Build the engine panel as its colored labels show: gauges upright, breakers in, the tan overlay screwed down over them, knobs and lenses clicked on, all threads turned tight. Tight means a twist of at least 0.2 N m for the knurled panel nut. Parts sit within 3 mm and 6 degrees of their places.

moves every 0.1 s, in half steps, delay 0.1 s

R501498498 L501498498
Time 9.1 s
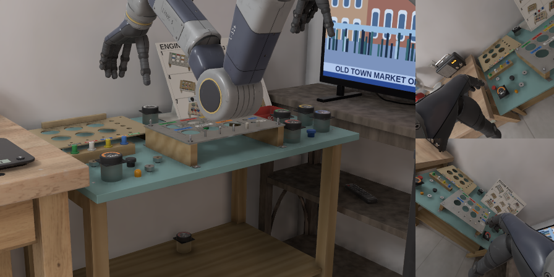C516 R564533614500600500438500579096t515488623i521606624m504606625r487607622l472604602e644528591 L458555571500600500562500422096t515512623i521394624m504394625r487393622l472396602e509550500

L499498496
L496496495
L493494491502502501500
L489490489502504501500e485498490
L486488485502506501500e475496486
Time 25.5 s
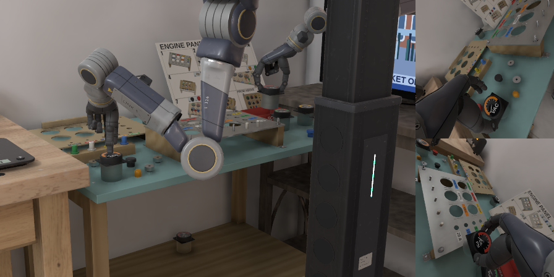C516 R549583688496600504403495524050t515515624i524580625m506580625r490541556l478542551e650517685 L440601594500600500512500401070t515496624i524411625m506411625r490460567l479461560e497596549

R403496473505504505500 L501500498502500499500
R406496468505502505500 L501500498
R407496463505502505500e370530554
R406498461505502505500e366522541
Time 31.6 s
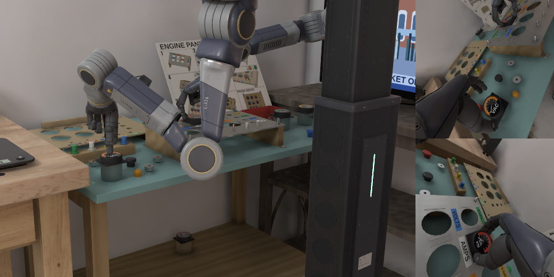C516 R492603674500600503402500521050t515515624i524579626m506579626r490543556l478542550e584539708 L440601594500600500512500401070t515496624i524411625m506411625r490460567l479461560e497596548

hold
Rt500509499i499495499m500496499 L502508499t500499500i500501500
Rt500502500i500499500m500499500 L504516499t500494500i500503500m500503500r500500499l500499499
Rt500499500i500501500m500501500 L502520499t500497500
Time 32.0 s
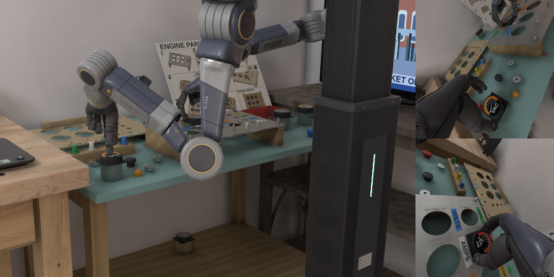C516 R492603674500600503402500521050t515515624i524579626m506579626r490543556l478542550e584539708 L440602594500600500512500401070t515496624i524411625m506411625r490460567l479461560e498596548

Rt500498500i500503500m500503500 L502520499t500496500e513508523
Rt500497500i500504500m500504500 L502518499t500491500i500506500m500505500r500500498l500500498e513508525
R502500499t500495500i500505500m500505500r500499501l500499501 L502514499t500497500i500504500r499500500l500500501e510506520
Ri500503500m500503500r500499502l501497503 L502510499t500490500i500511500m500511500r500500501e504504515
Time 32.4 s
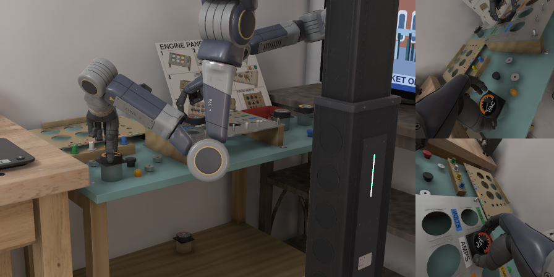C516 R492602674500600503402499521055t515512625i524582626m506582626r490543556l478542550e584539708 L440607594500600501512501401061t515490624i524415625m506414625r490460565l479460559e501598553

Rr500499505l500499504 Lt500501500i500511500m500512500e503504512
Rr500499504l500499503 Lt500498500i500501500m500500499
Rr500499506l501500506 Lt500491499i499500500m500499499r500500498l500500498
Rr500499505 L501500498t501482498i499500500m500499499r500500497
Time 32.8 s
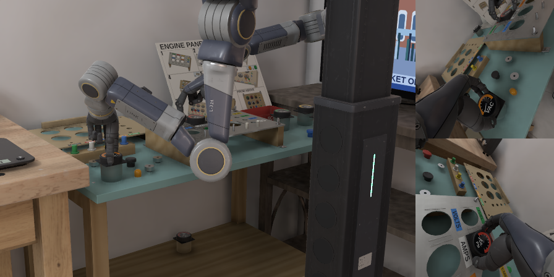C516 R492603674500600503402500521062t515508625i524585626m506585626r490541560l478540554e584539708 L440608594500600500512500401052t515489625i524423626m506423626r490460566l479460560e502598555

Rr500499505 Lt501485498i499504499m500503499l501500497
Rr500500502 Lt501486498i499509499m500508499r500500497
Rr500500501l500500501 Li499510499m500509499r500500497l501499498
Ll500500498
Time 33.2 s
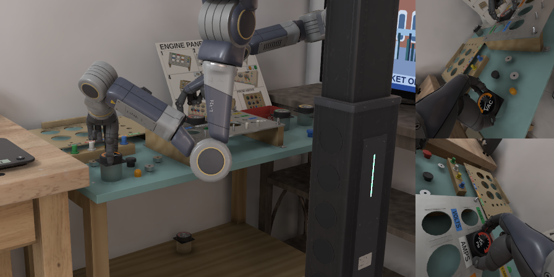C516 R492603674500600503402500521063t515508625i524585626m506585626r490540566l479539559e584539708 L440608594500600500512500401050t515484624i524419625m506419625r490460563l479460557e502598555

Lt501486498r500500497l500500498
R501490498 L502490499m500507499l500500498
R502474499 L504474501t501485498r500500497l500499498e483498498
R512464505500502500500t500496500i499504500m500504500 L508452506e473496501
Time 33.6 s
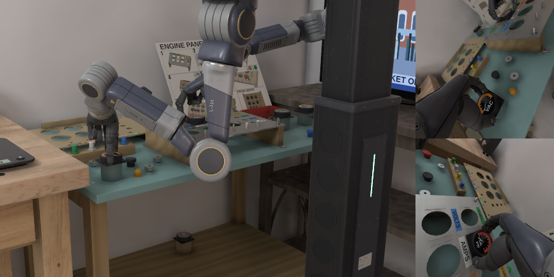C516 R492602674500600503402500521063t515508625i524585626m506585626r490540566l479539560e584539708 L440608594500600500512500401049t515485624i524421625m506421625r491460560l479460555e502598555

R527462515 L515434517501500502500r499499498l500499498e462492492
R547468527498504501500 L526430534503500503500
R568478544498506501500 L540438553
R583488554500508500500e603484499 L552452567502500501500r500499499l500499499
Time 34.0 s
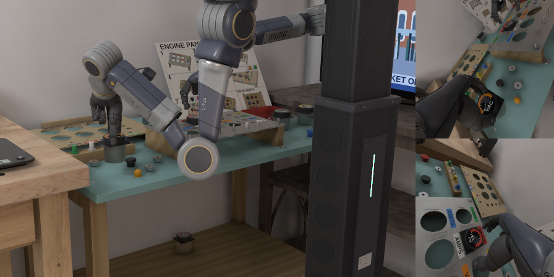C516 R497594677500600503403500523070t515505625i523589626m506589626r490540566l479539560e591534709 L443595598499600501512501401049t515485624i524421625m506421625r490459557l478459552e495597554

R590496556500510500500e607480489 L558468575505500503500
R593500558500510500500e613480479 L559478579
R592502556500510500500e610480470 L560484581504500501500r500498499
R590502556498510501500 L561488579505500503500
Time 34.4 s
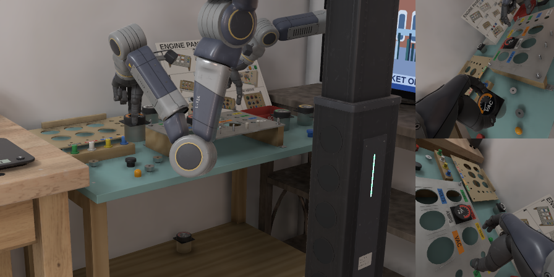C516 R513593688500600502404499529070t515504625i523589626m506589626r490540566l479539560e615530707 L453588613497600503512504401049t515485624i524421625m506421625r490459556l478458551e492597557

R588502557498510501500 L566488573505500503500
R590502556500512500500 L569488570505500503500
R590502556499512498500e576468446 L571488570505500503500e475496521
R588502557499512498500e566464445 L574488567505500503500e463492525
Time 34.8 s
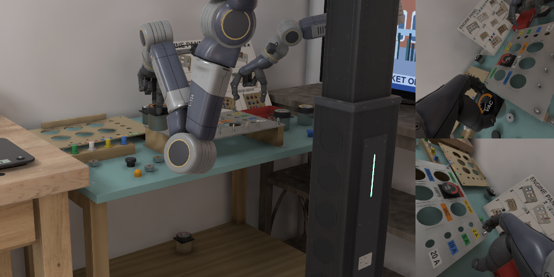C516 R533594701499600502407499537070t515504625i523589626m506589626r490540566l479539560e638526696 L467585630496600506512506401049t515485624i524421625m506421625r490457556l478458551e490597562

R589502559500512500500e559470444 L577488562505500503500e458490534
R590502556498510501500 L580486557505500503500e455488548
R590502556498510501500 L583486554505500503500e457484562
R588504557500510500500 L587488551505500503500e461480575
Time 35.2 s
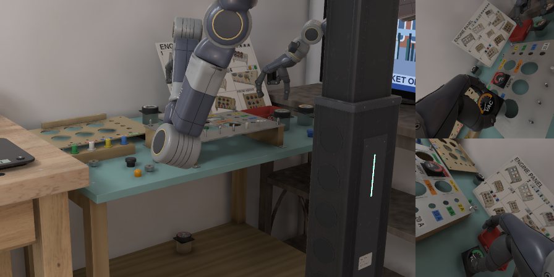C516 R556594715499600501411499546070t515504625i523589626m506589626r490540566l479539560e652519683 L486583647493599509512510401049t515485624i524421625m506421625r490457556l478458551e481594570

R588506557499510498500 L588488548505500503500e470478587
R585510551499508498500 L589492546504500501500e483476590
R575516546500506500500 L589498544504500501500e501478587
R557522534500504500500 L580510540e515488569
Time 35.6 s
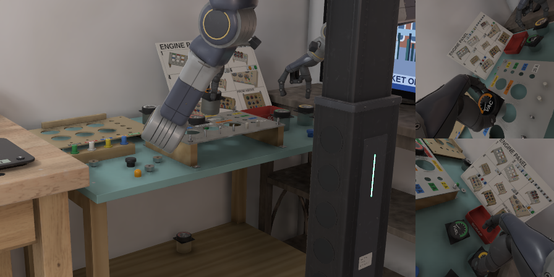C516 R573596727500600500415500552070t515504625i523589626m506589626r490540566l479539560e659522673 L503581657491599512512513402049t515485624i524421625m506421625r490457556l478458551e474589589

R534526520 L563526533502502501500e529506531
R515520508501502498500 L541536520e529516498
R504508501 L520536505502500499500e516518477
L506524498e508514477
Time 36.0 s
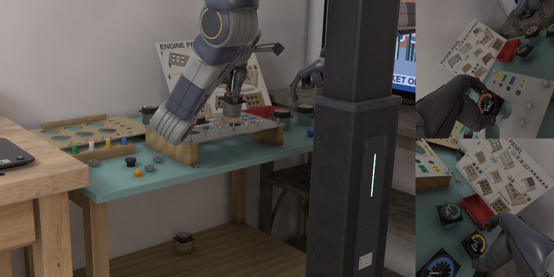C516 R585602734500600499416500555070t515504625i523589626m506589626r490540566l479539560e661528670 L520586667489599513511515402049t515485624i524421625m506421625r490457556l478458551e479589598

L499510498502500499500e503506489
L499500498
hold
hold
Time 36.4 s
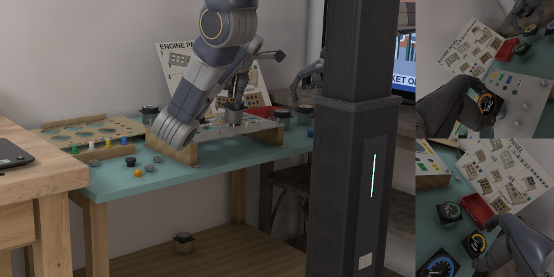C516 R585602734500600500416500555070t515504625i523589626m506589626r490540566l479539560e661528670 L520589667489598514511515402049t515485624i524421625m506421625r490457556l478458551e480591595

hold
hold
R496496495 L496498495
hold
R497498497
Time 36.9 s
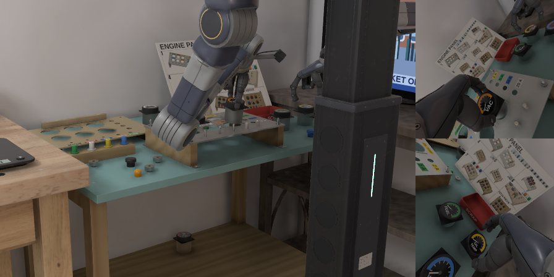C516 R585602734500600500416500555070t515504625i523589626m506589626r490540566l479539560e661527670 L520589667490598514511515402049t515485624i524421625m506421625r490457556l478458551e480591594

hold
hold
hold
L499504498501500502500
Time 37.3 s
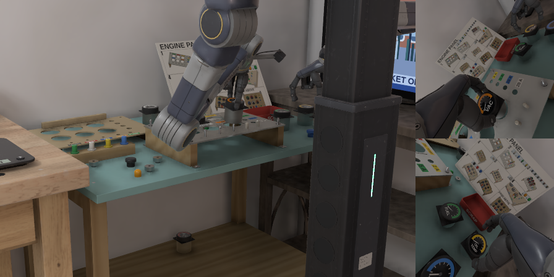C516 R584602734500600500416500555070t515504625i523589626m506589626r490540566l479539560e661527670 L520589667490598514511515402049t515485624i524421625m506421625r490457556l478458551e480591594

L499508498501498504500
L499508498501498504500
L499508496
L499508496
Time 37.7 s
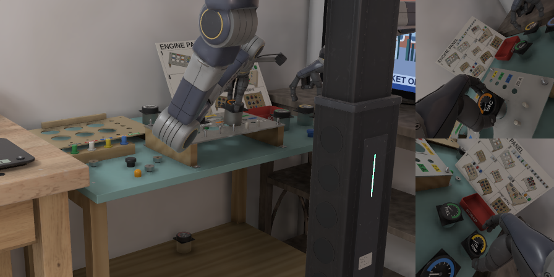C516 R584602734500600500416500555070t515504625i523589626m506589626r490540566l479539560e661527670 L520591667487598515512516402049t515485624i524421625m506421625r490457556l478458551e481591593

L498508501498500499500
L497508503495500495500
L495508504492500494500
L495508504490500494500
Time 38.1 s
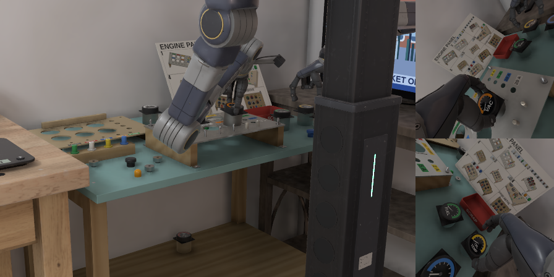C516 R584601734500600500416500555070t515504625i523589626m506589626r490540566l479539560e661527670 L520593667489599512512514402049t515485624i524421625m506421625r490457556l478458551e481592592

L495508504492500494500
L494508502492500494500
L496508501492500494500
L496508501494500493500
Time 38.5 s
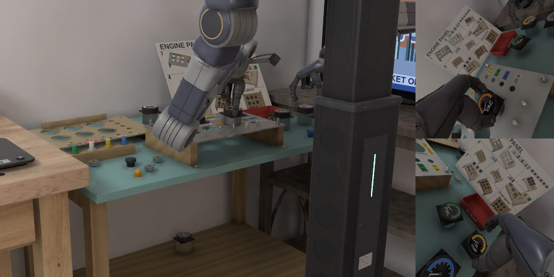C516 R584602734500600500416500555070t515504625i523589626m506589626r490540566l479539560e661527670 L519596668494600504512505401049t515485624i524421625m506421625r490457556l478458551e481591593

L496508501495500495500
L498508501497500497500
L499508498
L501510496
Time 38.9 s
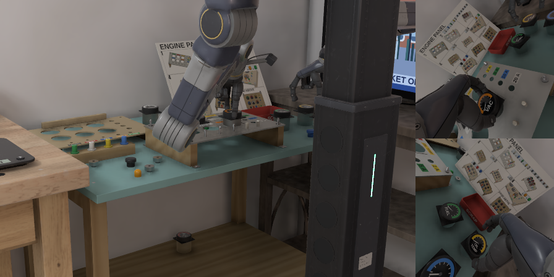C516 R584602734500600500416500555070t515504625i523589626m506589626r490540566l479539560e661527670 L518598669497600501512501401049t515485624i524421625m506421625r490457556l478458551e481591593

L499510496500500500500
L499508498
L499508498
L499510498
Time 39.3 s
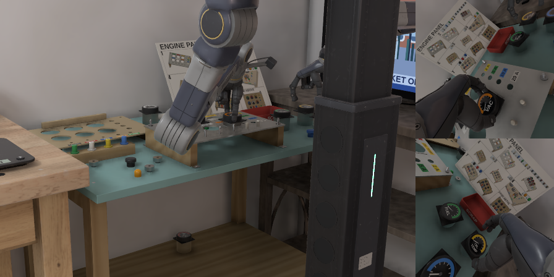C516 R584601734500600500416500555070t515504625i523589626m506589626r490540566l479539560e661527670 L518600669498600501512501401049t515485624i524421625m506421625r490457556l478458551e482592591

L499510496
L499508496
L499506498
hold
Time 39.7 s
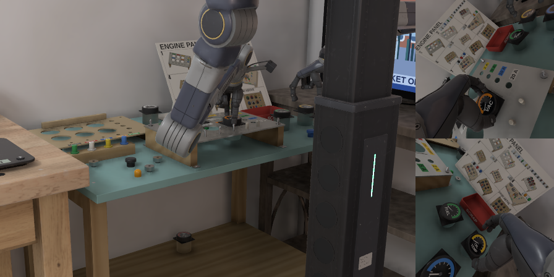C516 R584602734500600500416500555070t515504625i523589626m506589626r490540566l479539560e661527670 L518603669498600501512501401049t515485624i524421625m506421625r490457556l478458551e483593589

hold
R499506498t500503500i500498500m500497500 L501500496t500489499i500506499m500505499
R499514498i500497500 Lt500496500i500502500m500502500
R499520498t500500499i500502500m500500499 Lt500501500i500499500m500499500
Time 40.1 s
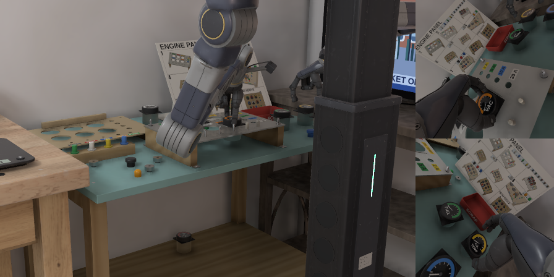C516 R584602734500600500416500555069t515505625i523589626m506589626r490540566l479539560e661528670 L518603669497600501512501401049t515485624i524421625m506421625r490457556l478458551e483594589

R499520496t500504500i500499500m500498500l500500499 L499500498t500502500i500498500m500498500
R499516496t500501500i500498500m500499500l500499500 Lt500503500i500497500m500497500
R499512498t500505500i500499500m500497500l500500499 Lt500504500i500496500m500496500
R499508498t500503500i500499500m500497500l500500501 Lt500504500i500494500m500496500r500502504l501502503
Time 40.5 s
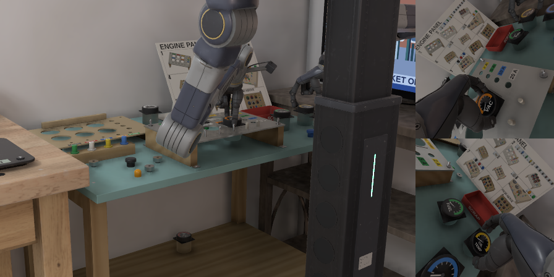C516 R584607734500600500416500555063t515508624i523587626m506586625r490540566l479539559e660531671 L519603669497600501512501401055t515488624i524418625m506418626r490457556l478458551e483594589

Rt500511500i500491500m500489500 Lr500501504l500501503
Rt500511500i500490500m500488500 Lr500502507l500501504
Rt500510500i500490500m500490500 Li500501500l500501502
Rt500501499i500500499m500498499l501500500 Lr500500504l501502504
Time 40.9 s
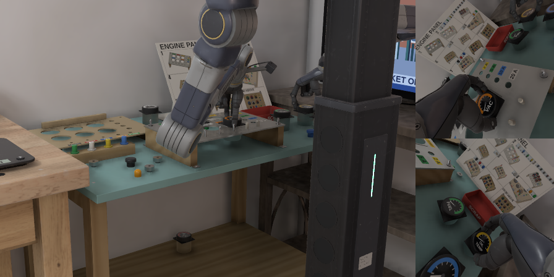C516 R584608734500600500416500555051t515514625i523580626m506580626r490540566l478539560e660531671 L518603669497600501512501401063t515491624i524413625m506415625r490459560l478459554e483594589

Rt500508499i500499499m500497498r500500499l501500498 Lr500500502
R501500498t501514498i500497499m500495498r500500497l501500497 Lr500500502
Rt501516498i500495499m500493498 Ll500500502
R499494498i499493499m500491498r500500497l501500497 L499496498r500500501
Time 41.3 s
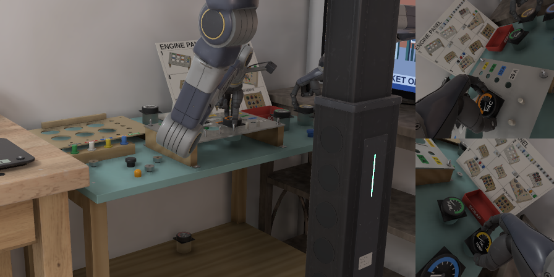C516 R584608734500600500416500555050t516515624i524580625m506580625r490540564l479539558e660532671 L518603669497600501512501401062t515492624i524414625m506415625r490459565l479461558e483594589

R499478496501500502500t500515498r500500497 L499484498r500500501
R497456497i499493500l500500498 L498468499t500504500i500496500m500496500
R492432492502500501500r500500497l500500498 L487462504e476478534
R481416484 L471464514
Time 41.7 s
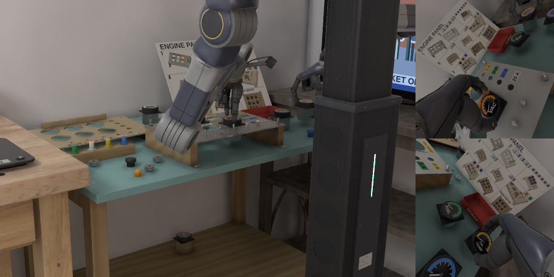C516 R584602734499600500416499555050t515515624i524579625m506579625r490540561l479539555e661530670 L518599669497600501512501401066t515494624i524413626m506413626r490459566l479461559e482592591

R466416474502498501500r500501497l500501498e498444501 L446472529
R448426462505498503500e491442507 L426482541
R433446452e484448517 L416492548499500498500
R423468445503498503500r499501498l500501498e478454527 L412498551
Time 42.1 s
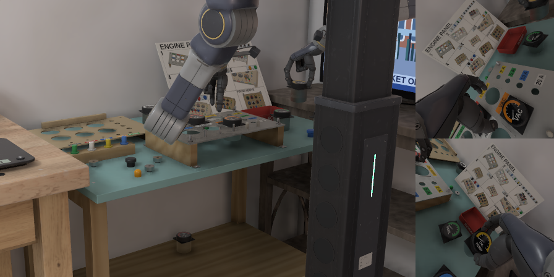C516 R577586729498600503416497554050t515515624i524579625m506579625r491541558l479540553e661518669 L507594676497600501512501401070t515495624i524411625m506411625r490459566l479461559e475587596

R415484440505498505500 L412500551
R412492437 L412500551
R412496435503498503500t501515498r500502499l500501499 L412502551
R412498437505498505500 L413502553502500499500
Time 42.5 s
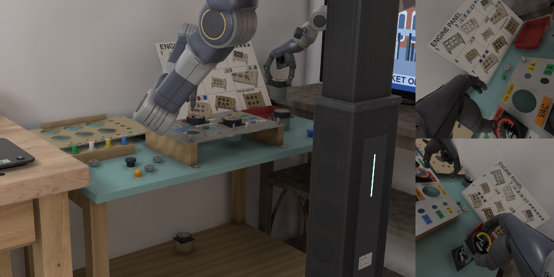C516 R556582715496600506415494552050t515515624i524579625m506579625r490542556l478541551e654509678 L486594689498600500512500401070t515495624i524411625m506411625r490459566l479461559e469582598

R412498437505500505500 L415500554
R412496437505500505500 L418500556e475460530
R410496438505498505500 L421502561500500500500
R410496438e393536573 L427502566
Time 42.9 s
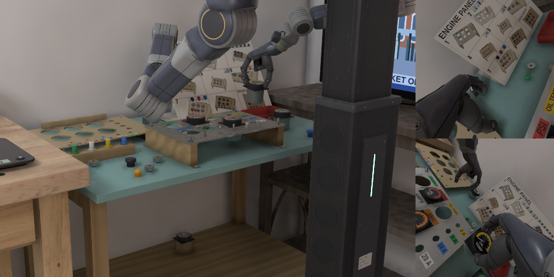C516 R539582703493599509415489551050t515515624i524579625m506579625r490543556l478542551e642518693 L469594701499600500512500401070t515495624i524411625m506411625r490459566l479461559e463575604

R412498437503500503500e379530564 L440502575502500499500
R415502438505500503500 L454504581
R422512443505498503500 L471510576
R435520452e393528519 L485520564
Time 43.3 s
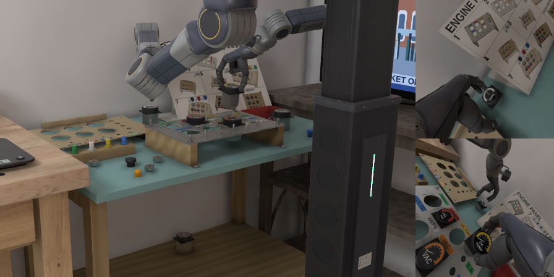C516 R516583688491599513415486550050t515515624i524579625m506579625r490543556l478542551e616527707 L454596720500600500512500401070t515495624i524411625m506411625r490459566l479461559e463563616

R460526467 L494526539
R481528482501500502500 L498526517
R493518491 L501518504
L504506499500500500500
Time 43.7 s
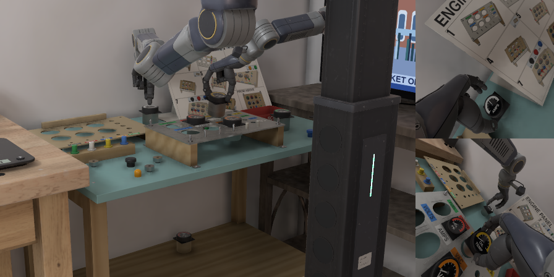C516 R508589683490599513415484550050t515515624i524579625m506579625r490543556l478542551e600533709 L452601728500600500512500401070t515495624i524411625m506411625r490459566l479461559e467557625

L503500497
hold
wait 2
R502498499 L503498497
hold
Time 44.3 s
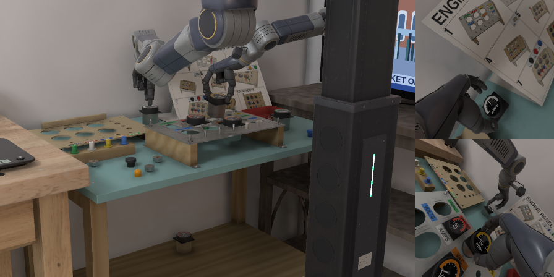C516 R508589683490599513415484550050t515515624i524579625m506579625r490543556l478542551e600534709 L452601728500600500512500401070t515495624i524411625m506411625r490459566l479461559e468557625

hold
hold
R501500498
R501506498501496502500 L501498498
R501510498499494502500
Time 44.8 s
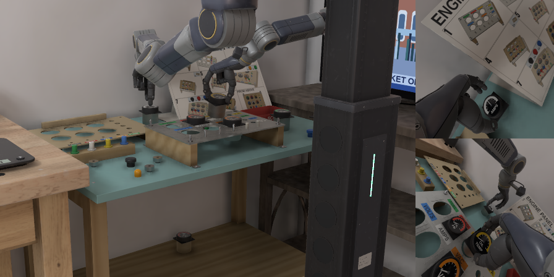C516 R508589683490599513415484550050t515515624i524579625m506579625r490543556l478542551e600534709 L452601728500600500512500401070t515495624i524411625m506411625r490459566l479461559e468557625

R501508498
R499508498
R498508501498500499500
R496508501495500497500
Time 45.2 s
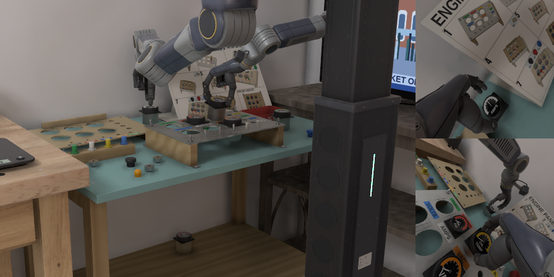C516 R508592683488599512413484547050t515515624i524579625m506579625r490543556l478542551e602535709 L453601728500600500512500401070t515495624i524411625m506411625r490459566l479461559e468557626

R497506503495500495500
R497508503492500494500
R497508505492500494500e494486502
R497506503492500494500
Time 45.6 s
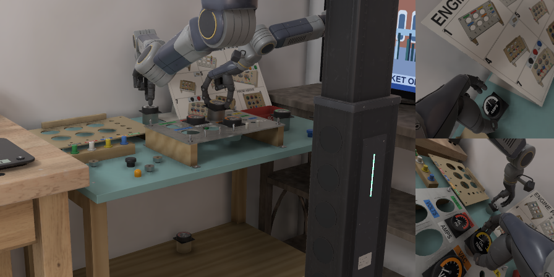C516 R508594684492599507413490548050t515515624i524579625m506579625r490543556l478542551e602535709 L452601728500600500512500401070t515495624i524411625m506411625r490459566l479461559e468557626

R497508503492500494500
R496508501492500494500
R498508501495500495500
R498508501495500497500
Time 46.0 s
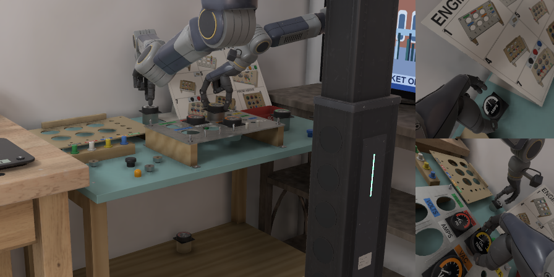C516 R507596685497600501413497548050t515515624i524579625m506579625r490543556l478542551e600533709 L452601728500600500512500401070t515495624i524411625m506411625r490459566l479461559e468557626

R500508500
R499508498
R501508498
R501510498
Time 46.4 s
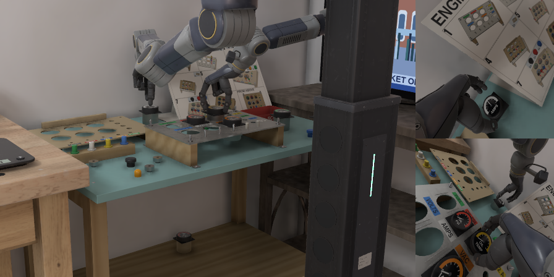C516 R507599685498600499413499548050t515515624i524579625m506579625r490543556l478542551e600534709 L452601728500600500512500401070t515495624i524411625m506411625r490459566l479461559e468557626

R501510498
R499508498
R499508498
R501510498499500498500
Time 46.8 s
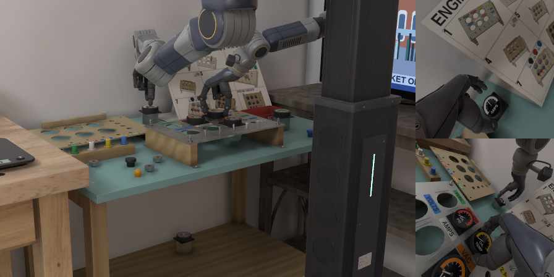C516 R507601685498600499413499549050t515515624i524579625m506579625r490543556l478542551e600536709 L452601728500600500512500401070t515495624i524411625m506411625r490459566l479461559e468557626

R501508498
hold
R499500498
hold
hold
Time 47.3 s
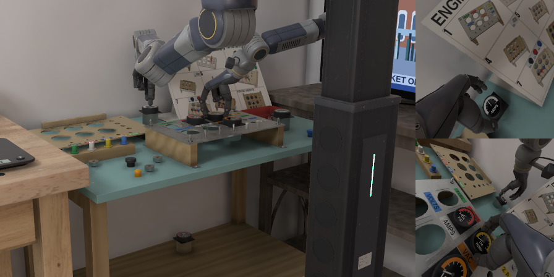C516 R507603685499600499413500549050t515515624i524579625m506579625r490543556l478542551e600537709 L452601728500600500512500401070t515495624i524411625m506411625r490459566l479461559e468557626

Rt500511499i499495500m500494499 L501508498t500497500i500504500m500503500
Rt500504500i500498500m500498500 L499516498t500496500i500502500m500502500
Rt500499500i500501500m500501500 L501520498t500497500i500503500m500503500
Rt500498500i500502500m500502500 L501518498t500496500m500502500
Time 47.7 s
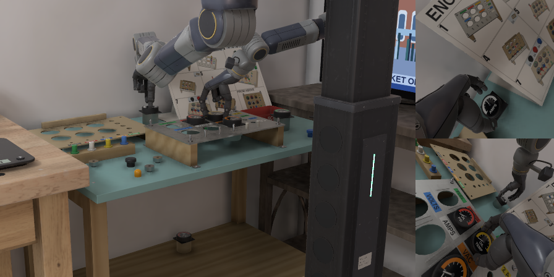C516 R507603685499600499413500549051t515514624i524580626m506580625r490543556l478542551e600537709 L452604728500600500512500401065t515493624i524413625m506413625r490459566l479461559e468557626

Rt500497500i500504500m500503500 L501516496t501491500i499505500m500505499r500500498l500500498
Rt500496500i500504500m500504500 L501514496t500497500i500504500m500504500r500501500l501500500
R501500498t500496500m500504500r500498504l500498504 L499508498t500491500i500511500m500511500l500500501
Ri500502500l500499503 L499504498t500502500i500512500m500512500r500500501l500500501
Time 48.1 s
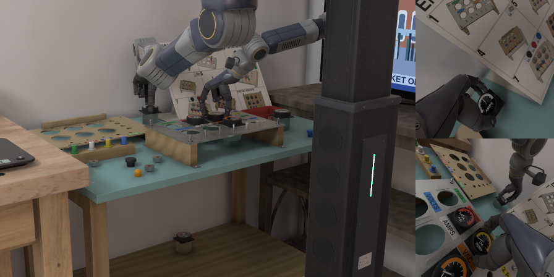C516 R507603685499600499413500549059t515510624i524584626m506583625r490543556l478542551e600537709 L452608728500600500512500401055t515487624i524418625m506418625r490460565l479461559e469559626

Rr500498507l501498506 L501500498t500496500i500501500m500501500
Rr500500504l501500503 Lt501488499i499500500m500499499r500499498l500500498
Rr500500502l500500503 Lt501480498i499500500m500499499r500500497l501500497
Rr500500502l500500502 Lt501484498i499504499m500503499
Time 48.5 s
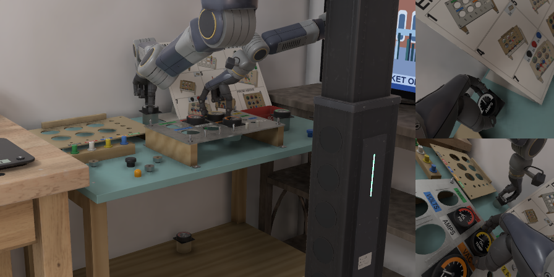C516 R507603685499600499413500549062t515508624i524585626m506585625r490541562l478540556e600537709 L452608728500600500512500401052t515487625i524421626m506421625r490460565l479461559e470558626

Lt501486498i500509499m500508499r500500497l501499497
Rr500500502 Lm500509498r500500497
Rr500500502l500500501 Lt500487498l500500498
Lt500486498r500500497l500500498e492488500
Le485480498
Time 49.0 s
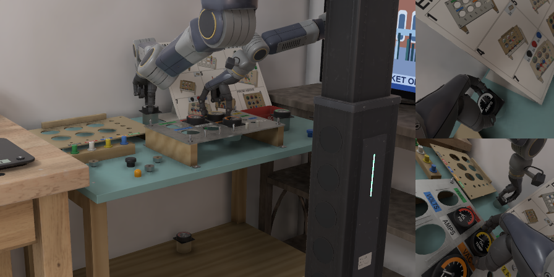C516 R507603685499600499413500549062t515508624i524585626m506585625r490541565l478540558e600537709 L452608728500600500512500401050t515485624i524420626m506420625r490460561l479460555e470559626

Rl501499501 Lt501485498i499508499r500499497l500499498e485478498
Le485476500
Le485476500
Lm500507499r499499498l500499499e488476501
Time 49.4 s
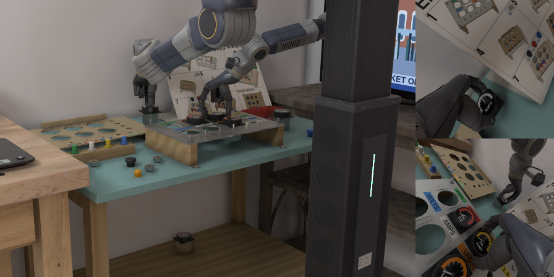C516 R507603685499600499413500549062t515508624i524585626m506585625r490541566l479539559e600537709 L452608728500600500512500401049t515485624i524420625m506420625r491459558l479460553e466554625

L501498498e490476503
Le494478502
Lr500498499l500499499
hold
